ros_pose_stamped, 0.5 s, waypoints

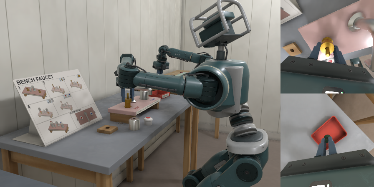R 534 -524 146, 22 -15 -97, -59 -81 -1, 9. L 485 61 112, 0 0 -100, -56 -83 0, 41. Base. Camera -166 1305 434, 41 -89 -20, -91 -42 0
right_pose: {position: {x: 0.5340, y: -0.5236, z: 0.1462}, orientation: {x: 0.942, y: -0.307, z: 0.127, w: 0.036}}
right_gripper: {position: 0.0094}
left_pose: {position: {x: 0.4852, y: 0.0611, z: 0.1121}, orientation: {x: 0.955, y: -0.296, z: -0.002, w: 0.000}}
left_gripper: {position: 0.0408}
base: {forward: 0.0000, left: 0.0000, turn_left: 0.000}

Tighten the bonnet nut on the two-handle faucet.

right_pose: {position: {x: 0.5339, y: -0.5236, z: 0.1463}, orientation: {x: 0.942, y: -0.307, z: 0.127, w: 0.036}}
right_gripper: {position: 0.0004}
left_pose: {position: {x: 0.4852, y: 0.0611, z: 0.1122}, orientation: {x: 0.998, y: -0.069, z: -0.002, w: 0.001}}
left_gripper: {position: 0.0558}
base: {forward: -0.0001, left: 0.0000, turn_left: 0.000}
